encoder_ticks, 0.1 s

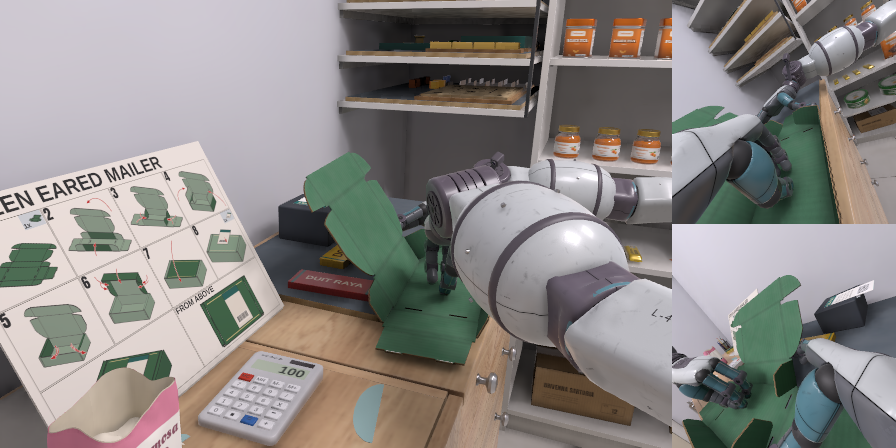R joints 35 32 -20 90 97 -58 3, 653 -108 41, -32 84 -45, 93 35 0, 119, tips 21 -39 134, 30 156 134, 6 156 135. L joints 52 44 -53 111 63 -44 -15, 613 29 38, 12 -22 -97, -44 86 -26, 10, tips 22 -44 152, 30 -74 155, 6 -74 154. Torso joints 511. Base. Camera 404 890 422, 41 -86 -31, -90 -43 1
2441,2410,1817,3070,3150,1383,2083,119,21,-39,134,30,156,134,6,156,135,2636,2544,1440,3309,2770,1544,1874,10,22,-44,152,30,-74,155,6,-74,154,511,0,0,2048

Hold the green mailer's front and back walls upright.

2430,2404,1807,3099,3128,1405,2107,119,21,-40,133,30,156,134,6,156,135,2626,2540,1434,3292,2772,1563,1854,38,20,-17,156,30,-75,155,6,-74,155,510,0,0,2048
